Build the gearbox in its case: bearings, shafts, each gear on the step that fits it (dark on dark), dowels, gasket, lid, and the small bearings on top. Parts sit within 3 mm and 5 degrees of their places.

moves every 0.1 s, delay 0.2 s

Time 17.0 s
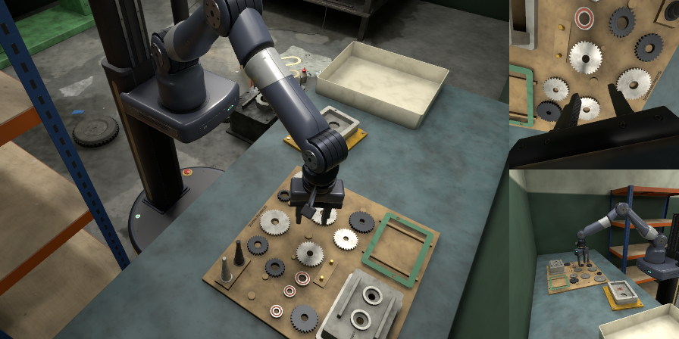C547 R533683376500600501400500505048e489580435

R489513451
R491518464
R494519478
R498512491
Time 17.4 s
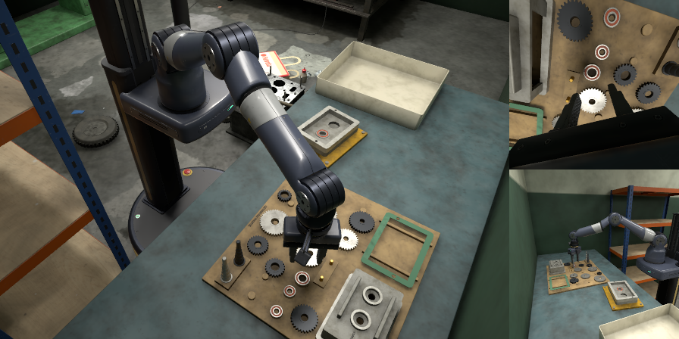C547 R528688354499600501400499505048e488596422

hold
hold
hold
hold
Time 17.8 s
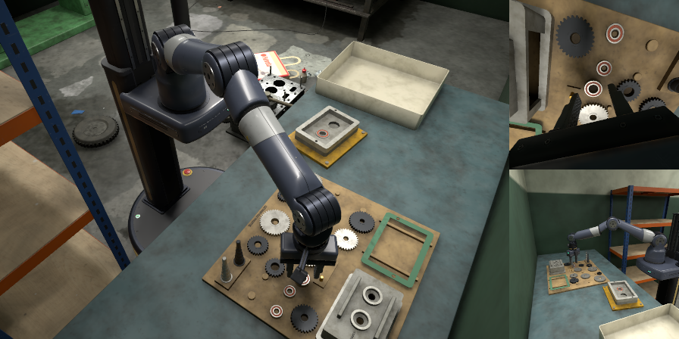C547 R528692350499600501400499505048e487605418

hold
R500499501
R500499502
hold
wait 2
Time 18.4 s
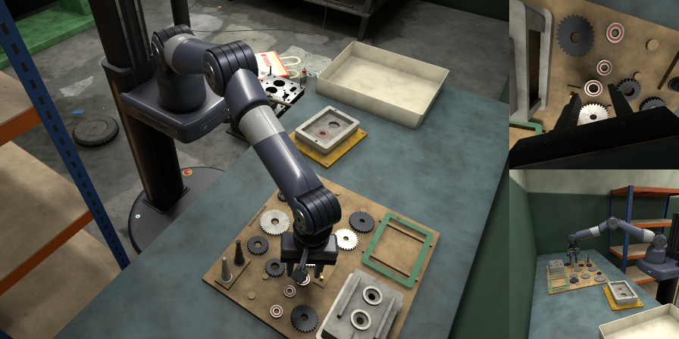C547 R528692350499600501400499505048e487604418

R500505500
R501512500
R500515501
R499512501
R499507501
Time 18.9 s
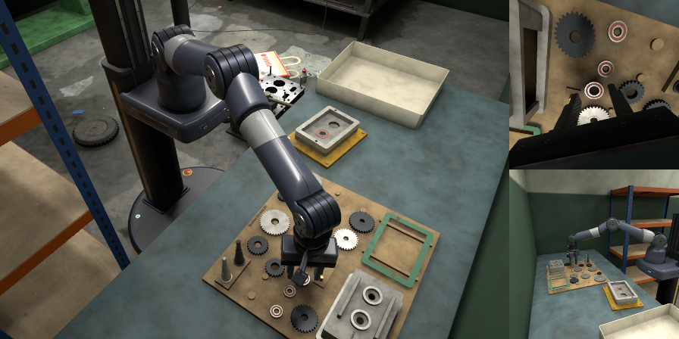C547 R528696350499600501400499505048e488606418

hold
hold
R500499500500500499460
R500499500500500499460
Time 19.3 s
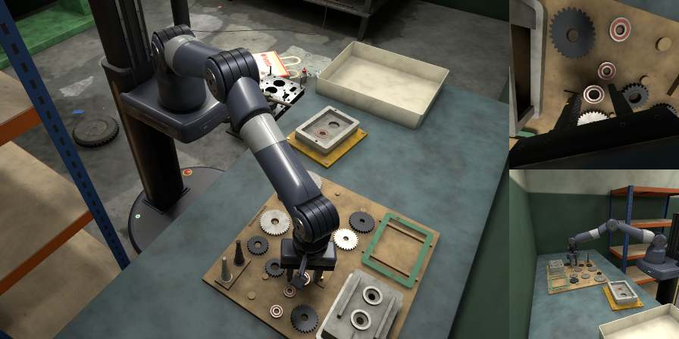C547 R528699350499600501400499505048e488608417

R499499501500500500460
R499499501500500500462
hold
hold
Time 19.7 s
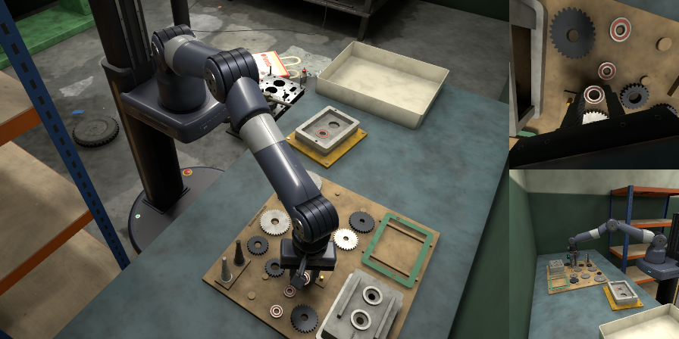C547 R528698350500600501400500505034e488608417

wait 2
R500486503
R502473508
R506467523
R510471539
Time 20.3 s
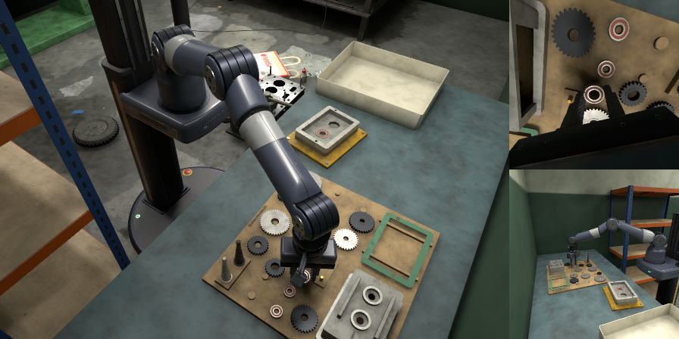C547 R528695351500600501400500505034e488606417

R513478549
R514486553500501501500
R515492555
R515495556
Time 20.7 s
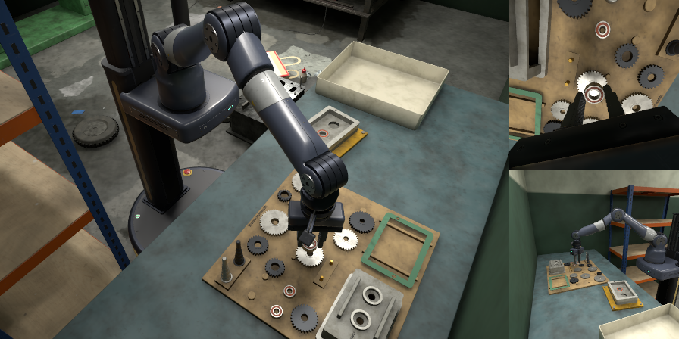C547 R533684367500600500400500505034e489589427

R514497555
R515498555
R515498554
R514497555501501499500
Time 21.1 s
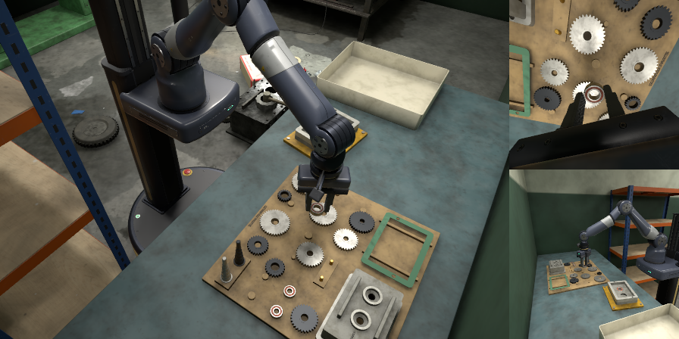C547 R540683394499600500400499505034e492575443

R514497555
R514498554
R514498555
R514497555
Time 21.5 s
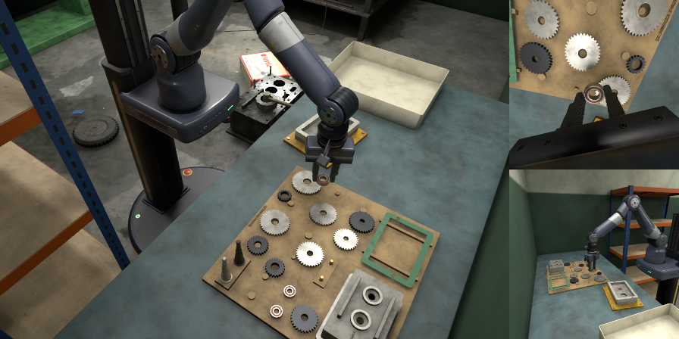C547 R546682415500600500400500506034e494569452

R514497555
R515498555
R515498554500501500500
R514498553
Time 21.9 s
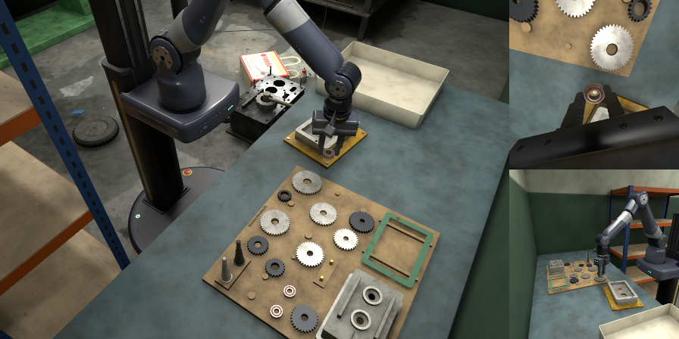C547 R552681439500600500400500506034e496565464

R514499554
R514502553501500500500
R514506552
R513511549
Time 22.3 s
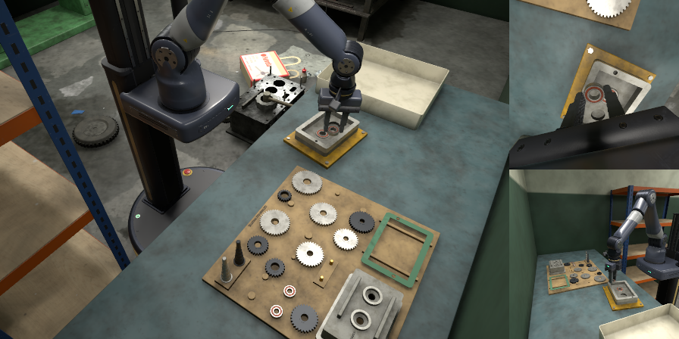C547 R558681462500600500400500507034e499564476

R509516534
R504519518
R500513506
R499504501
